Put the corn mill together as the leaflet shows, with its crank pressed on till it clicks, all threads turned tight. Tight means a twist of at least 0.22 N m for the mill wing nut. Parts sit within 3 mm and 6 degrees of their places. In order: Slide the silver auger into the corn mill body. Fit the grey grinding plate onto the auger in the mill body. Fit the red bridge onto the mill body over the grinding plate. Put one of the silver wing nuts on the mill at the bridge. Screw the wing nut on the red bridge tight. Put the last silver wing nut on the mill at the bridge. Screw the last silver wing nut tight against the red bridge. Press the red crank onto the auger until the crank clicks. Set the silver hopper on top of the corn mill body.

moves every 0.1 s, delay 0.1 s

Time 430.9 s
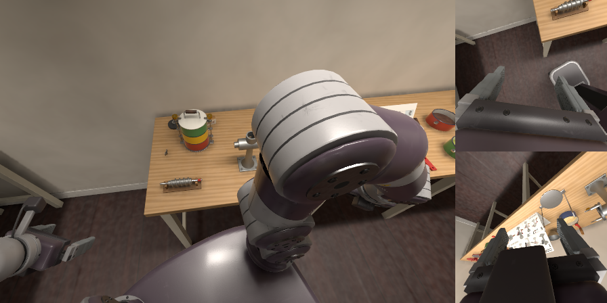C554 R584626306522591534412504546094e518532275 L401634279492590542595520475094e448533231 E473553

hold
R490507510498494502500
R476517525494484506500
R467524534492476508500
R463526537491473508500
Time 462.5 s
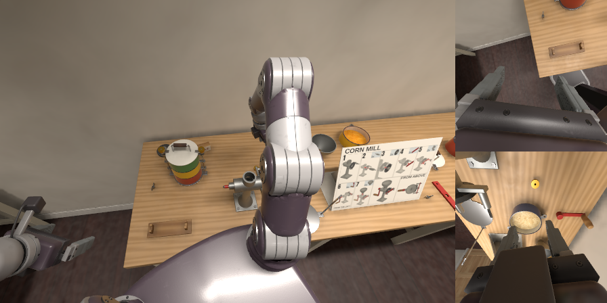C554 R542663381526596504468505595054e526558331 L401633279492590542595520475094e448532231 E473553

R498500544508497491500
R499499529506498494500
R500499513504499497500
hold
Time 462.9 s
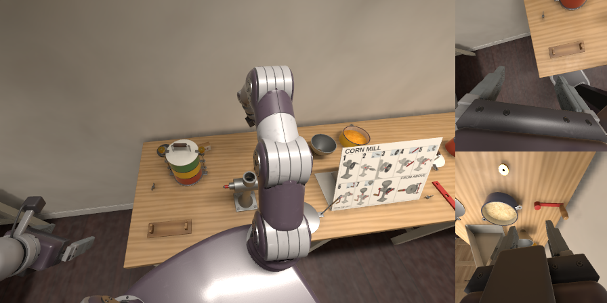C554 R541663400539591514464501593054e522567339 L401633279492590542595520475094e448532230 E473553

hold
hold
hold
B501500506
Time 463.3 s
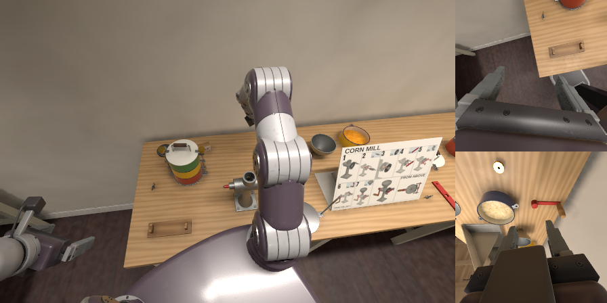C554 R541663401539591515464500593054e522567339 L401633279492590542595520475094e448532231 E473553

B503501517
B506501531
B509502543
B511502553
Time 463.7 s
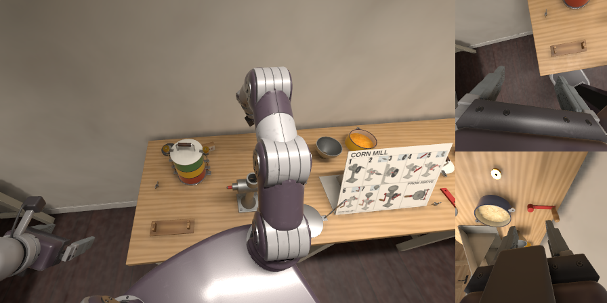C554 R541663401539591515464500593054e521567339 L401633279492590542595520475094e447532231 E473553

B512503561
B513503569
B514503574
B514503577
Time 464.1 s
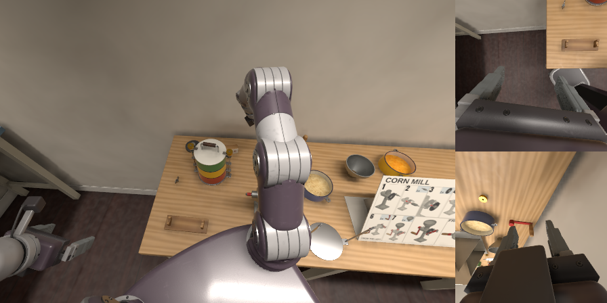C554 R541663401539591515464500593054e518567340 L401633279492590542595520475094e447532230 E473553

B515504578
B515504576
B514504573
B513503568
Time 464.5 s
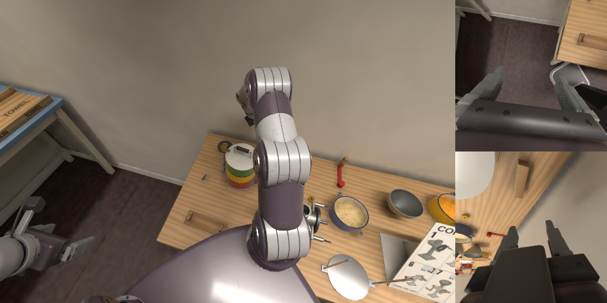C554 R541663401539591515464500593054e519567340 L401633279492590542595520475094e447532230 E473553

B511502559
B509502550
B507502539
B505501527
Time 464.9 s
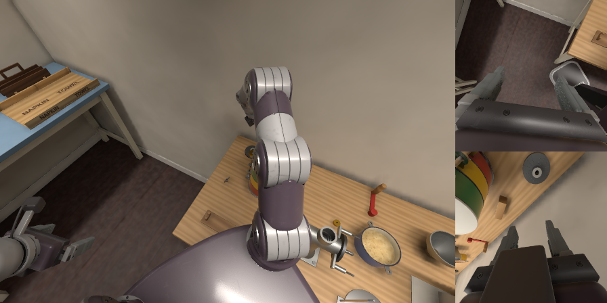C554 R541663400539591515464500593054e522566338 L401633279492590542595520475094e448532230 E473553

B503500515
hold
hold
hold
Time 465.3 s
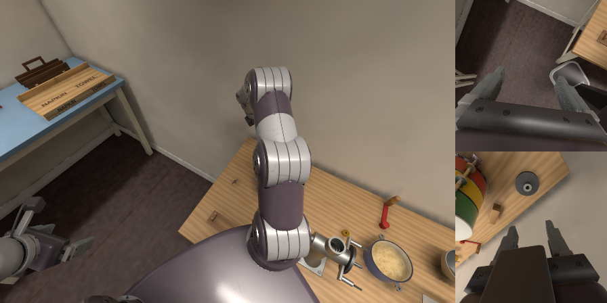C554 R541663400539591515464500593054e522566339 L401633279492590542595520475094e448532230 E473553

hold
hold
hold
R499522498
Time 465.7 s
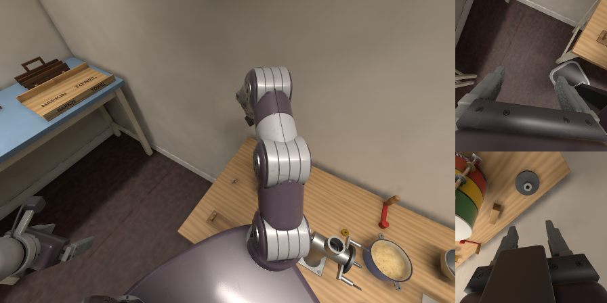C554 R541663401539591515464500593054e522567339 L401633279492590542595520475094e448532231 E473553

R499545498499500499500
R498556498
R497554498
R497544498501499501500
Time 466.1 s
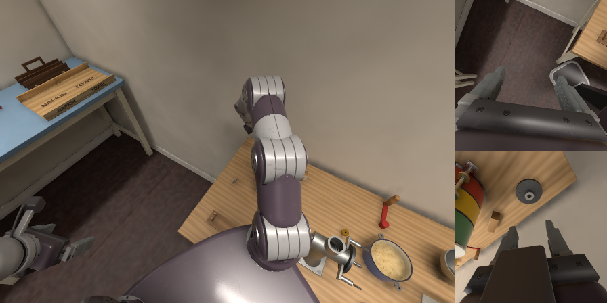C554 R541678401540591514464502593054e521577344 L401633279492590542595520475094e448532231 E473553

R498530498502499501500
R500515497
R500505497
hold
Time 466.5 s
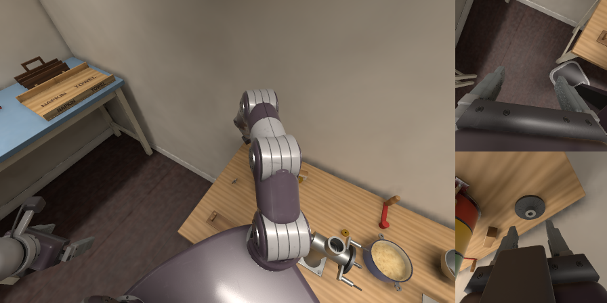C554 R540693400539591516463500593054e520587348 L401633279492590542595520475094e448532230 E473553

hold
hold
hold
R507512503
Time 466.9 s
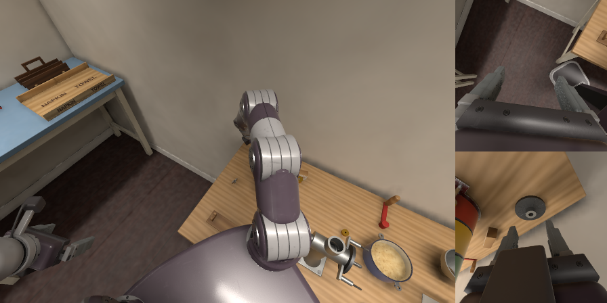C554 R540693400539591516463500593054e520587348 L401633279492590542595520475094e448532231 E473553

R514526505500501500500
R515530505
R513526505
R510521504
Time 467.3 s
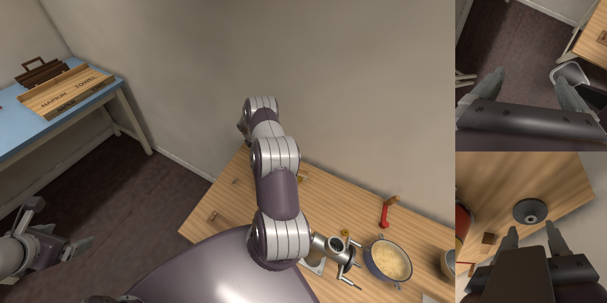C554 R544702402539591515464500593054e523595350 L401633279492590542595520475094e448532231 E473553

R508516502
R506510500
R503507500
R501503500
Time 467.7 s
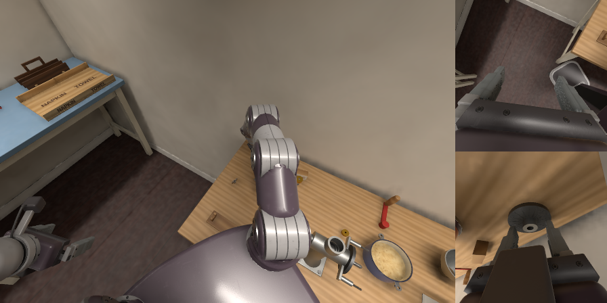C554 R548709404539591515464500593054e525603352 L401633279492590542595520475094e448532230 E473553

hold
R500499499
hold
R500498499500500500460
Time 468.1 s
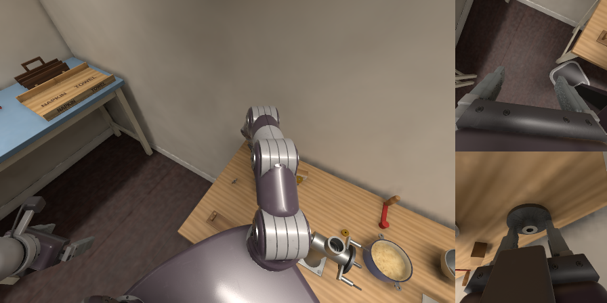C554 R548711404539591515464500593054e525604352 L401633279492590542595520475094e448532230 E473553

R500498499500500500460
R500499499500500500460
hold
R500497499
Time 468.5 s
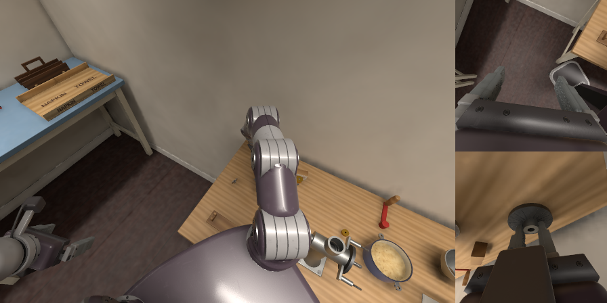C554 R548710404540591515464500593027e525604352 L401633279492590542595520475094e448532230 E473553

R499488499
R499476499
R497465497
R494457496
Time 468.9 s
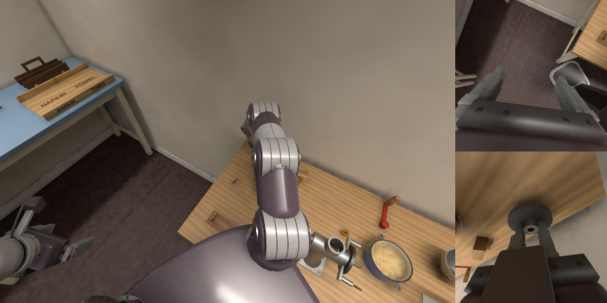C554 R548702403539591515464500593028e525596350 L401633279492590542595520475094e448532230 E473553

R486454493499498499500
R478456490498496499500
R470460486497493499500
R464462483496491499500
